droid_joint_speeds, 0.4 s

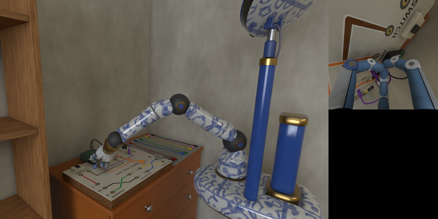R joints -44 52 -3 75 -60 40 94, 658 338 969, 70 -17 -69, 70 -6 72, 0, tips 0 -7 128, 9 2 135, -5 5 134. Torso joints 572. Base. Camera -158 940 1439, 55 -81 -18, -82 -57 4

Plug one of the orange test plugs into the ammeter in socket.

[0.00, 0.02, -0.01, -0.01, -0.01, -0.01, 0.02, 1.00, 0.000, 0.002, 0.000, 0.000, 0.000, 0.000, 0.000, 0.000, 0.000, 0.000, 0.000, 0.000, 0.000]
